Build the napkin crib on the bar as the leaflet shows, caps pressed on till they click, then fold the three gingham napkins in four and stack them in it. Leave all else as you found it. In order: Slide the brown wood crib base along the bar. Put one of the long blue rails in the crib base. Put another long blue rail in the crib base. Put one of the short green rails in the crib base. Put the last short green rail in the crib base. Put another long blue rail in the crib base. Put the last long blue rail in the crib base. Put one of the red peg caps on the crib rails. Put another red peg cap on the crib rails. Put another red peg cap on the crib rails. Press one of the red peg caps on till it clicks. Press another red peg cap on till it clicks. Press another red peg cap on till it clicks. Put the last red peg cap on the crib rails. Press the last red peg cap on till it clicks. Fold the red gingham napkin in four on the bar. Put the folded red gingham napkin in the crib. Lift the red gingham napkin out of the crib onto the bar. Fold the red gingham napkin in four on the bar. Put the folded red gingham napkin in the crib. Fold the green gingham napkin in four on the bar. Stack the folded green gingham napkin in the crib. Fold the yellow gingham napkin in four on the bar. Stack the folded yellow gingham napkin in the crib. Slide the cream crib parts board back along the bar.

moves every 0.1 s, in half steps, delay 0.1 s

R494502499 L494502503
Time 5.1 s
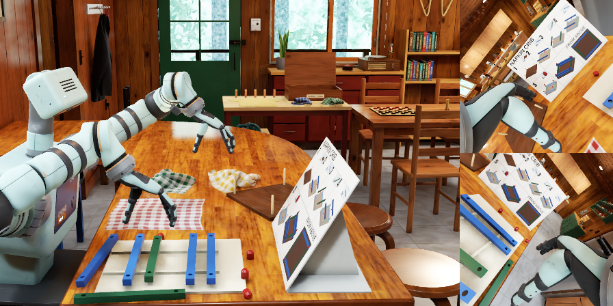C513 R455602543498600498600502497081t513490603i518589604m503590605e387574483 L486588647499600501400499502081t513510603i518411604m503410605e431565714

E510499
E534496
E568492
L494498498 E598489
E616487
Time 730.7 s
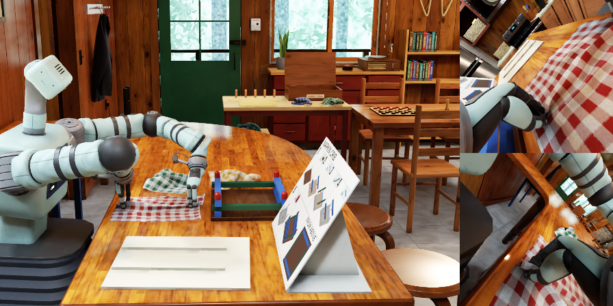C513 R413643691499600501503499600003t512526605i518540605m504544606e420577599 L468643690500600499501501600002t512472605i518457606m504457606e419592772

R492508501t501509498i499495498m500497498 Lt501497499i500501499m500501499
R492508501t502520493i498488495m500493496 Lt502487496i499507497m500504498
Rt504529487i497482490m501490494 Lt503476491i498514494m500507496
Rt504531485i497481489m501489494 Lt504470486i498519491m501510495
hold
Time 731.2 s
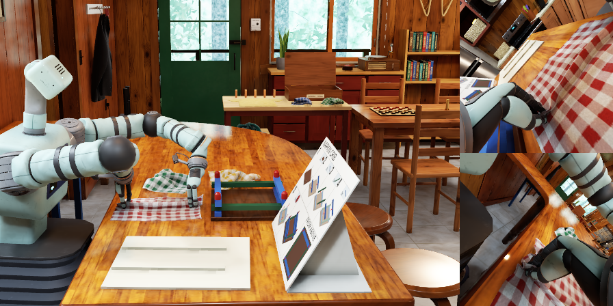C513 R413643691499600502503498600000t512530605i518539604m502539605e420577599 L468643691500600498501502600000t512471605i518459605m502459605e419593772

Rt505529486 L494506499t504469485i497519490m502510495
hold
hold
Lm500511494
hold
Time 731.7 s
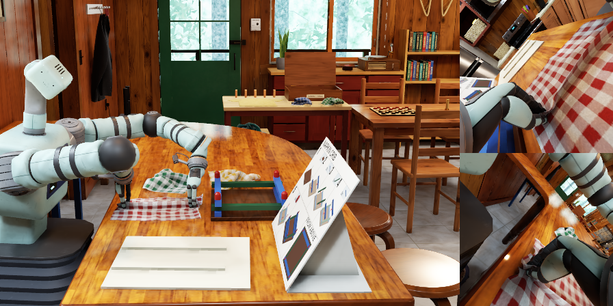C513 R413643691499600502503498600000t512531604i518539604m504539605e420577599 L468643691500600498501502600000t513471605i518459605m505460606e419593772

L492504499
Lt504468485
hold
L494506499
hold
R492508501
hold
hold
hold
L494504499
R492506501
L494506499
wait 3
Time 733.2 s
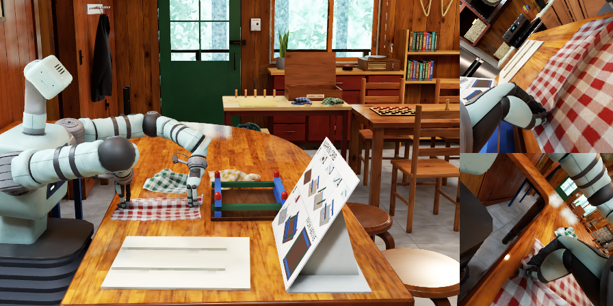C513 R413643691499600502503498600000t512531604i518539604m504539605e420577599 L468643691500600498501502600000t512471605i518459605m503460606e419593772

R492496503 L494496499
R492486503500500498500 L494486499
R492474503 L494472499500500498500i497519490
R490466501 L492462497
R490462503500500500500 L490458497
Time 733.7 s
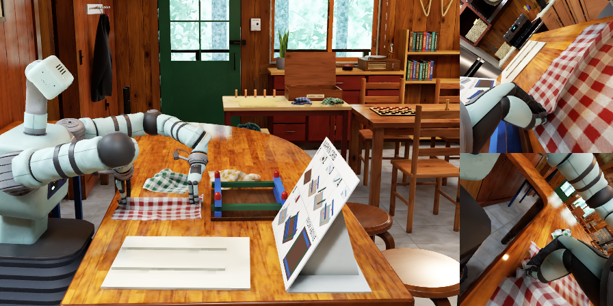C513 R414638691500600502502498600000t511531604i518539604m504539605e420574598 L469638691500600498500502600000t512471605i518459605m503460606e419591772

R491462505 L488460498
R495462505 L490462499
R495462507498500498500 L492462499
R495462507 L492462501
R495462507 L490462501
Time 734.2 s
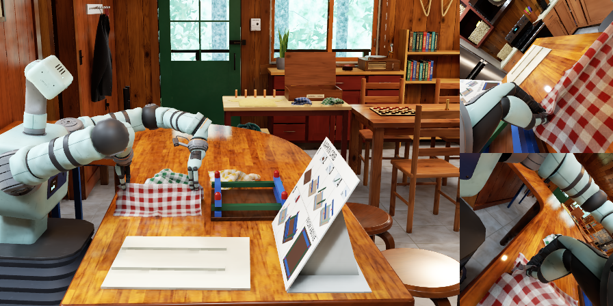C513 R414627692501600502502498600000t511531604i518539604m504539605e416566598 L469627692500600498500502600000t512471605i518459605m503460606e418586772

R495462507 L490462501
R497462508e505512495 L490462501
R497462512e506510501 L490462503
R496466516e511518505 L491464507
R497470524e514518514 L490470517
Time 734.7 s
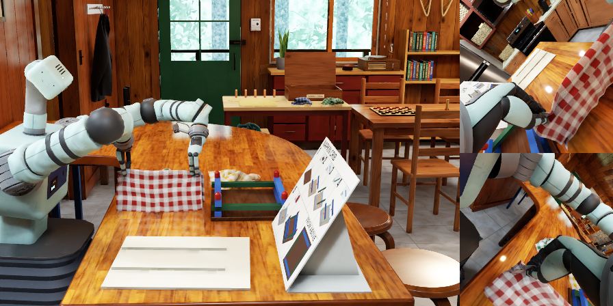C513 R414616695501600502502498600000t511531604i518539604m504539605e413559599 L469616693500600498500502600000t512471605i518459605m503460606e417581772

R496476530 L491478525
R495482536502502500500 L490482529
R497486538 L490486531
R496488534 L491490527502504500500e517506474
R495490528 L489492521
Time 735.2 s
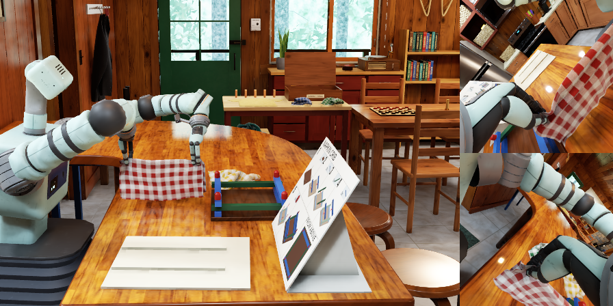C513 R415610703500600502503498600000t511531604i518539604m504539605e413556606 L470610702500600498500502600000t512471605i518459605m503460606e414578776

R496492520500500498500 L486494512
R495496511 L487498506
R495498505
hold
hold
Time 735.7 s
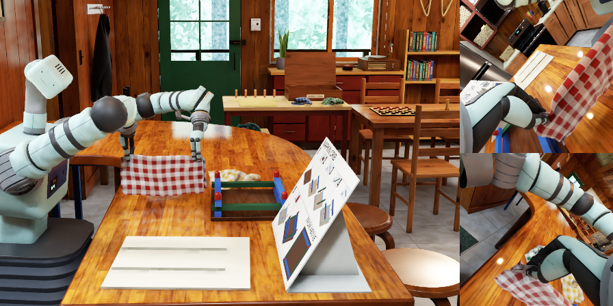C513 R415608707501600502502498600000t511531604i518539604m504539605e413554611 L470608706500600498501502600000t512471605i518459605m503460606e413577778

hold
hold
hold
hold
hold
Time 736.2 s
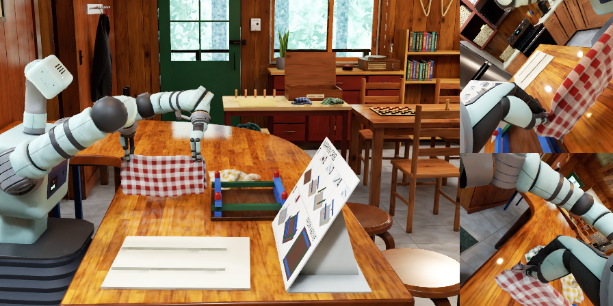C513 R415608707501600502502498600000t511531604i518539604m504539605e413554611 L470608706500600498501501600000t512471605i518459605m503460606e413577778

hold
hold
hold
hold
hold
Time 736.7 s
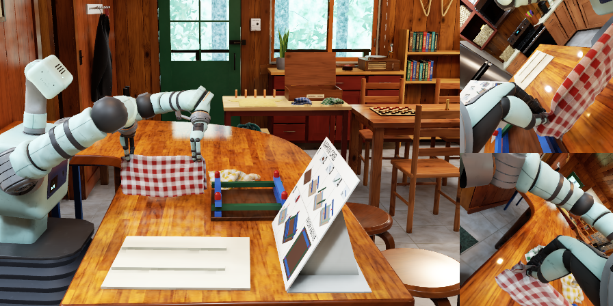C513 R415608707501600502502498600000t511531604i518539604m504539605e413554611 L470609706500600499501501600000t512471605i518459605m503460606e413577778

R492500501 L487502494
hold
hold
hold
hold
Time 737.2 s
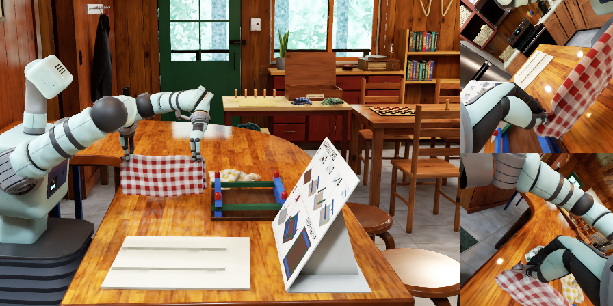C513 R415608707501600502502498600000t511531604i518539604m504539605e413554611 L470609706500600498501501600000t512471605i518459605m503460606e412577778

hold
hold
hold
R495508495 L487510488
R495518489 L488520482
R496526483498500500500 L491528477
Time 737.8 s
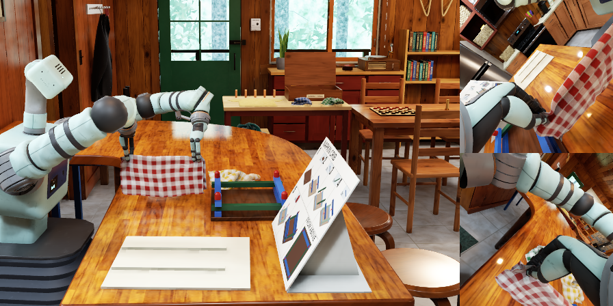C513 R415609707501600502502498600000t511531604i518539604m504539605e413555611 L470609706500600498501502600000t512471605i518459605m503460606e413577778

R497530477 L492530471504502501500
R495530473498500500500 L490530466
R494526469 L489526462
R492524467 L489524462500502498500
R492522467 L489522462
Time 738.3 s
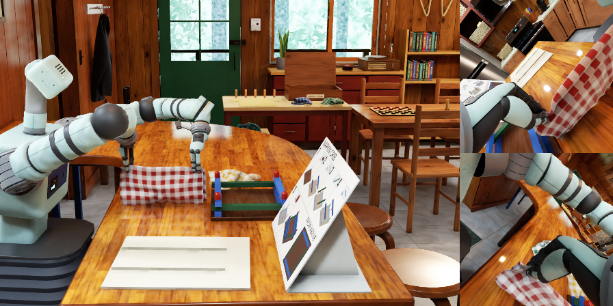C513 R415616700501600501502499600000t511531604i518539604m504539605e415558605 L470617699500600500501500600000t512471605i518459605m503460606e416580774

R492522467 L487522460
R492524467 L487522460
R492524469 L487524462
R494524469 L488524464
R494524469 L488524464
